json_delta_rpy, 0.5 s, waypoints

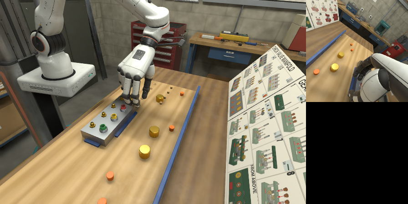R 582 -228 110, -1 0 -100, -37 -93 1, 43, tips 21 34 177, 34 98 178, 8 98 178, -14 57 94, -30 56 85. Base. Camera 694 -722 454, -10 81 -58, 99 16 6

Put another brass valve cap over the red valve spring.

{"arm": {"position": {"x": 75.5, "y": -82.1, "z": -0.4}, "rotation": {"roll": -0.3, "pitch": -0.3, "yaw": 2.1}, "thumb": {"thumb_x": 0.3, "thumb_y": 0.2, "thumb_z": 0.2}, "index": {"index_x": 0.0, "index_y": 0.1, "index_z": 0.0}, "middle": {"middle_x": 0.0, "middle_y": 0.2, "middle_z": 0.1}, "ring": {"ring_x": -0.1, "ring_y": -0.1, "ring_z": 0.3}, "little": {"little_x": 0.4, "little_y": 0.1, "little_z": 0.1}}}
